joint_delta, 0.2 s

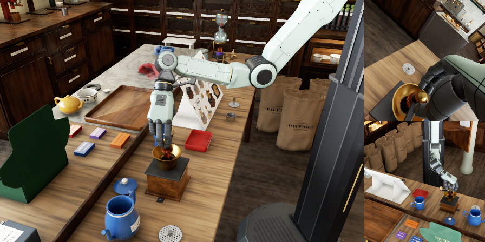R joints 6 30 75 35 -93 -69, 679 57 219, 0 -1 -100, 37 93 -1, 33, tips 20 29 149, 31 81 150, 9 81 150, -14 50 72. Torso joints 837. Base. Camera 821 919 817, -19 -83 -52, -97 22 0

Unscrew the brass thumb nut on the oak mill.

R487438601437577690499t499501500i500500500m500501500r500499507 B500500500
